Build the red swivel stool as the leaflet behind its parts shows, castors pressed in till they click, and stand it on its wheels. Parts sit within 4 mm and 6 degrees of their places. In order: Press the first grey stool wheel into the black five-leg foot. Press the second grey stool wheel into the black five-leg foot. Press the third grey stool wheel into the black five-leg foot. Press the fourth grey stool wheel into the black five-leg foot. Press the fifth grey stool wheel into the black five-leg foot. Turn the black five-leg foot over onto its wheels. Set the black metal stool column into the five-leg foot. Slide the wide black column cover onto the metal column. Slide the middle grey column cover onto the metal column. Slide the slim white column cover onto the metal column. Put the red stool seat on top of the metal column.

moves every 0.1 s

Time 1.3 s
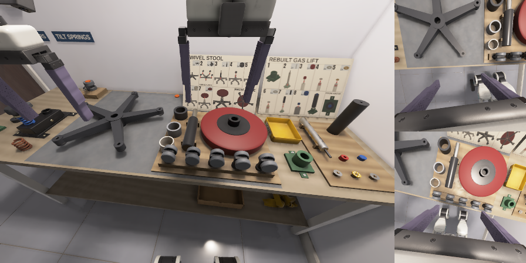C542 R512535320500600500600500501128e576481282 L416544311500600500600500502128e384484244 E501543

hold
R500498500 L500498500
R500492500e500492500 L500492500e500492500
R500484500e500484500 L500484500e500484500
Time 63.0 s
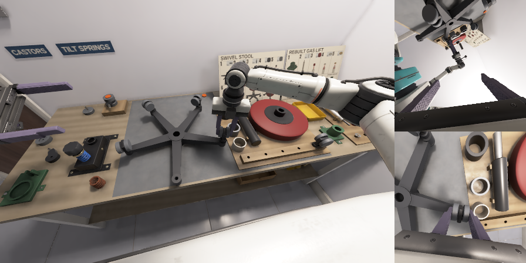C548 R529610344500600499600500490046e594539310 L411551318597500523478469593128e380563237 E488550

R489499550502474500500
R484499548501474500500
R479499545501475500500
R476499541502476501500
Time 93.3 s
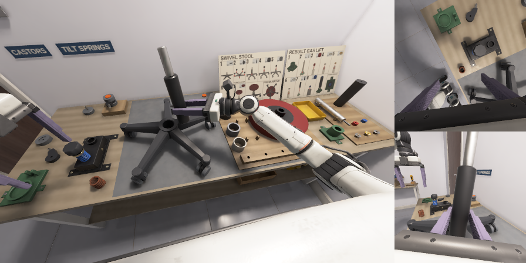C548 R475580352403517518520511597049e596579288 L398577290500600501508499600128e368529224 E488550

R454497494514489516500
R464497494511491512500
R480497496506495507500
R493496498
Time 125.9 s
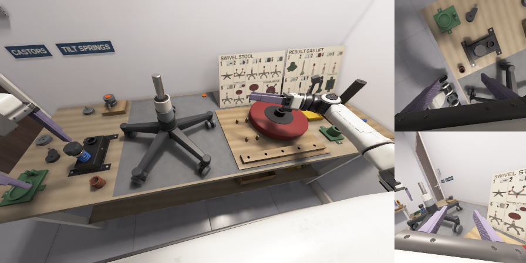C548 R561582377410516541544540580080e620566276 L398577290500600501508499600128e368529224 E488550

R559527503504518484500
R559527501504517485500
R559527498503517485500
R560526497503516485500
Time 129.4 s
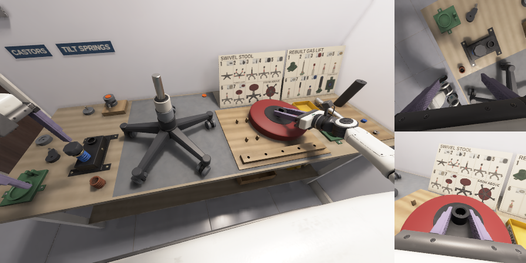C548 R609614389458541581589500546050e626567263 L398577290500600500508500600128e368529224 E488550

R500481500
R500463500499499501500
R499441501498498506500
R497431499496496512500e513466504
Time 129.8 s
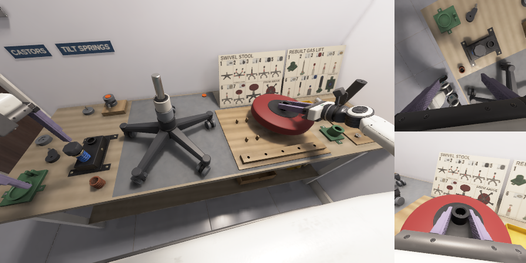C548 R609599389454543578588508547050e630558262 L398577290500600500508500600128e368529224 E488550

R494436498493496518500e507474508
R491445498491496522500e501484514
R484453496489495524500e497491516
R478455495489495524500
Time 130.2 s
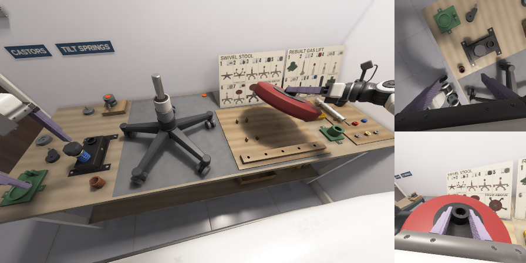C548 R604578387435539566576543549050e631549268 L398577290500600500508500600128e368529224 E488550

R471460493488495523500
R468463491487495523500
R465466490486494523500
R462468489485494523500
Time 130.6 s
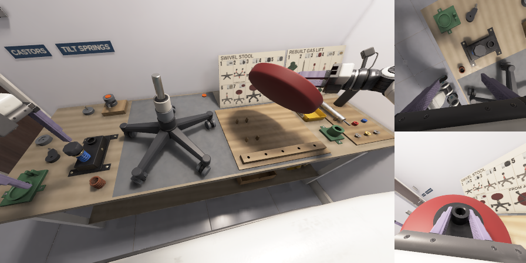C548 R590564383420529552553575541050e629549273 L398577290500600500508500600128e368529224 E488550

R460470489484494523500
R459471488484494522500
R457473487483493522500
R455474487482493522500e489516508
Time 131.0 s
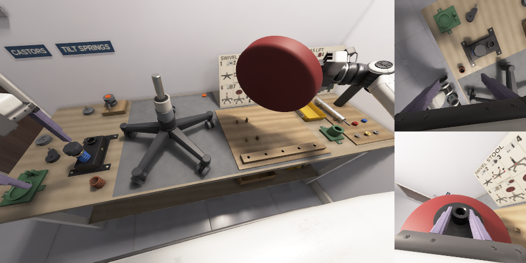C548 R572554377409515538524595521050e626552277 L398577290500600500508500600128e368529224 E488550

R454475487482493522500e487522507
R454476487481493521500e485524506
R454477487480493520500e485522506
R453478487480494520500e483524505
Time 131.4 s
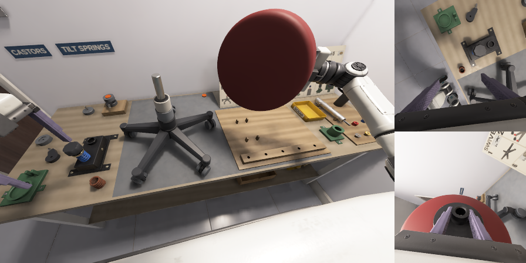C548 R551545372404499527497600493050e620561279 L398577290500600500508500600128e368529224 E488550

R452480487480493520500e482524504
R452481487479493519500e479525505
R452482488478493518500
R451483488478493518500
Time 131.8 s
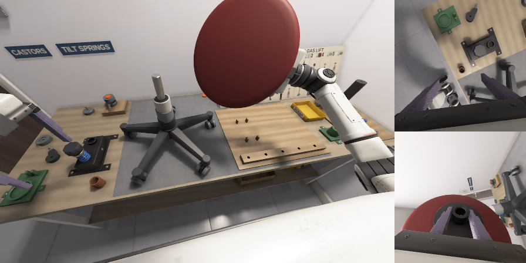C548 R530538366404483522475589461050e613570281 L398577290500600500508500600128e368529224 E488550

R450484487478493517500e476523504
R449486487478493516500e474523504
R449487488477493516500e477518505
R448489489477492516500e478514506
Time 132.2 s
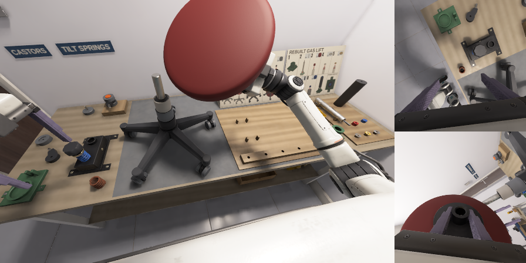C548 R511534361407471521465567435050e604578283 L398577290500600500508500600128e368529224 E488550

R448490489477492514500
R448491488476493513500
R448493488476493512500e471514505
R448495488477493512500e468514506
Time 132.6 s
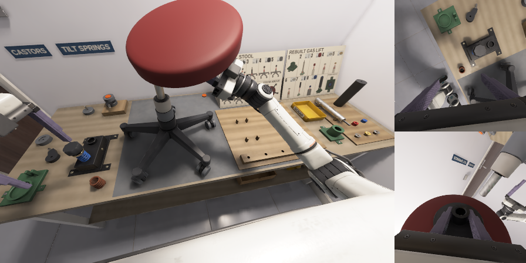C548 R486531356411462525464526410050e594583285 L398577290500600500508500600128e368529224 E488550

R448497489478493511500e470509508
R450499489480493510500e472506509
R457503489488494506500
R466506490497496502500
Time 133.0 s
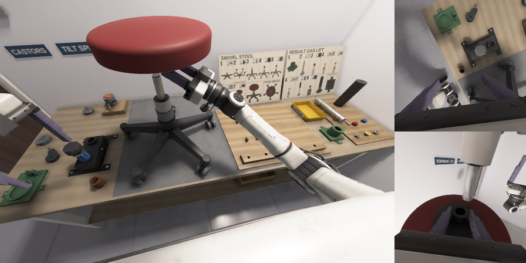C548 R467533352413460528470499404050e582585289 L398577290500600500508500600128e368529224 E488550

R481503493
R493499496
hold
hold
hold
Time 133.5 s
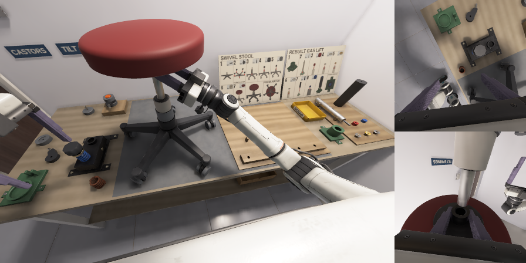C548 R464534351412460527471499404050e579586289 L398577290500600500508500600128e368529224 E488550

hold
hold
R500497498
hold
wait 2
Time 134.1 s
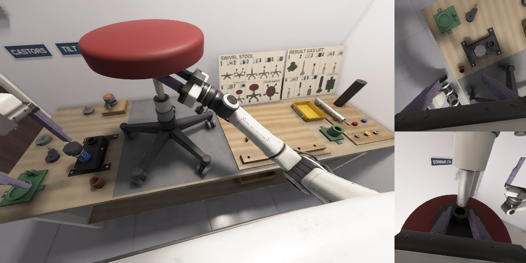C548 R464534350412460527471500404050e579586289 L398577290500600500508500600128e368529224 E488550

R500503499500499502500
R500509499
R499512500
R499509500
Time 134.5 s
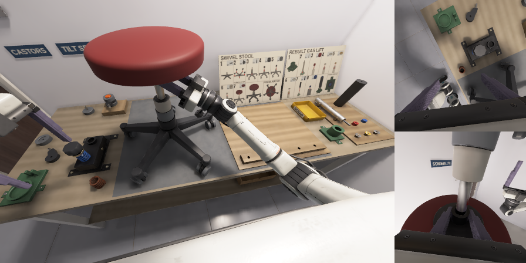C548 R464539350413459526472499404050e576590286 L398577290500600500508500600128e368529224 E488550

R500508499
R500507499
R500508499
R499512499
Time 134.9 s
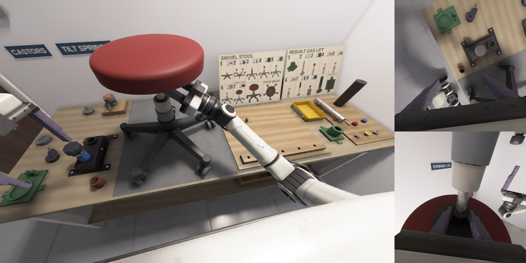C548 R464544350413459526472499404050e575592283 L398577290500600500508500600128e368529224 E488550

R499512499
R499510499
R499505499
hold
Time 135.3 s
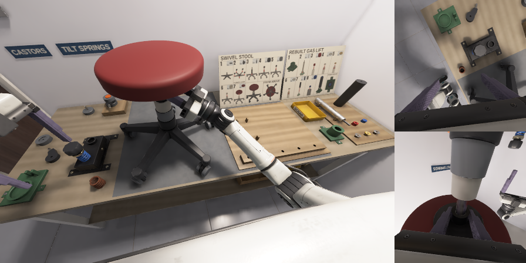C548 R464548350413458526472499404050e573594280 L398577290500600501508500600128e368529224 E488550

hold
R499498500500500501500
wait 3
R500500499500500500535
hold
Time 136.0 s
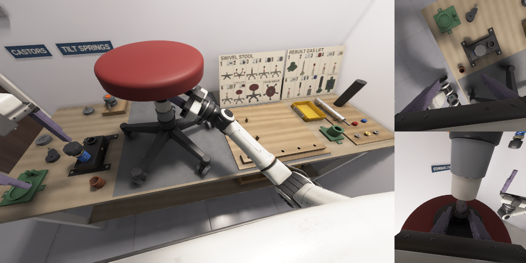C548 R464548350413459526472499404050e573594280 L398577290500600500508500600128e368529224 E488550

hold
hold
R500500500
hold
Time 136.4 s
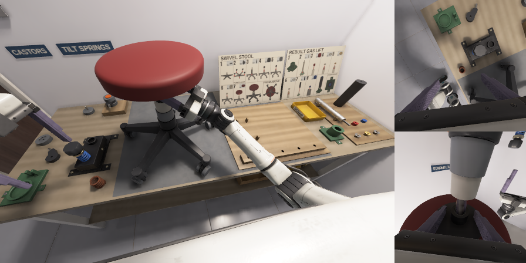C548 R464548350413458526472499404085e573594280 L398577290500600501508499600128e368529224 E488550

R501502500
R512508496
R528515491
R543516486
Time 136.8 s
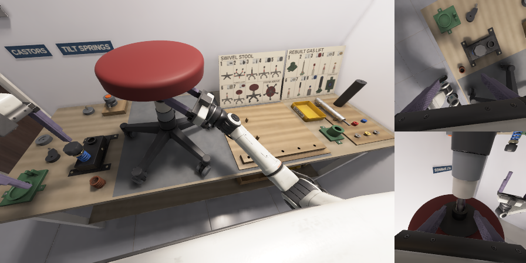C548 R470551349413458526472499404085e577596276 L398577290500600501508499600128e368529224 E488550

R552513483
R557507481e535502465
R558502481e534499464
R558500481e528498464
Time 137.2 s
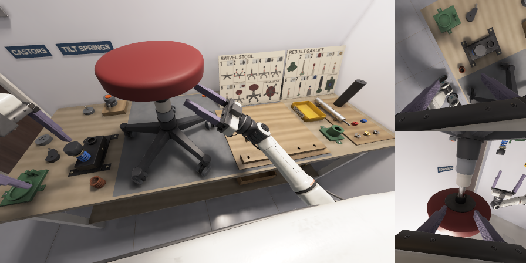C548 R497555340413459526472499404085e593597261 L398577290500600501508499600128e368529224 E488550

R557500481e522498464
R549500484e517497469
R538499487e507499475
R523499492501500500500e499502485
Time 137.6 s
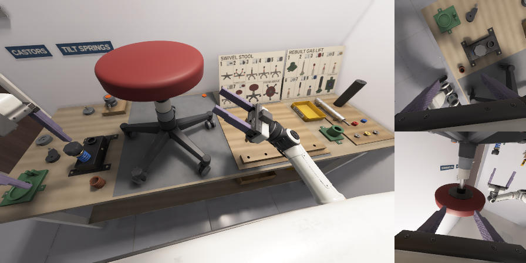C548 R515555335413459526472499404085e601596248 L398577290500600501508499600128e368529224 E488550

hold
hold
hold
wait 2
R500500501
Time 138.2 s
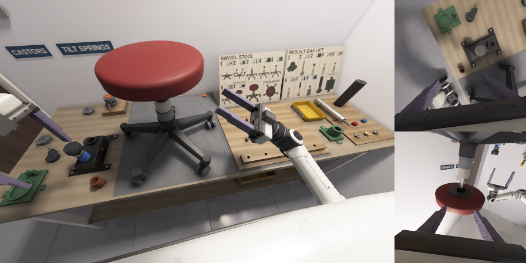C548 R517555334413459526472500404085e600596247 L398577290500600501508500600128e368529224 E488550

R501501502
hold
hold
hold
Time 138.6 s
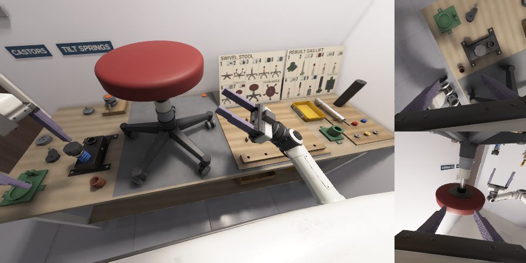C548 R518555334413459526472500404085e600596247 L398577290500600501508499600128e368529224 E488550

hold
hold
hold
hold
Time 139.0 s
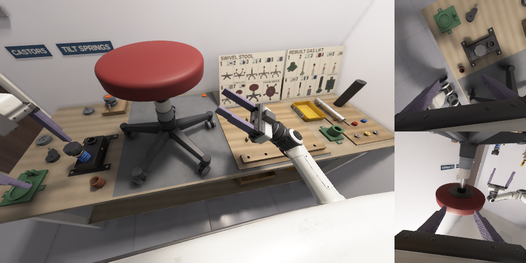C548 R518555334413459526472500404085e600596247 L398577290500600501508499600128e368529224 E488550

hold
hold
hold
hold
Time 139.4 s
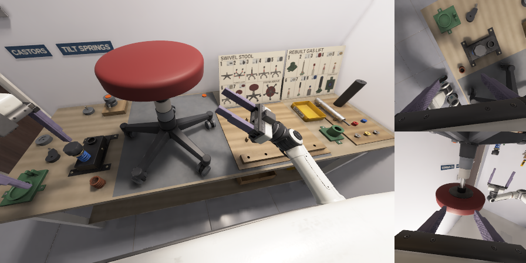C548 R518555334413459526472500404085e600596247 L398577290500600501508499600128e368529224 E488550

done
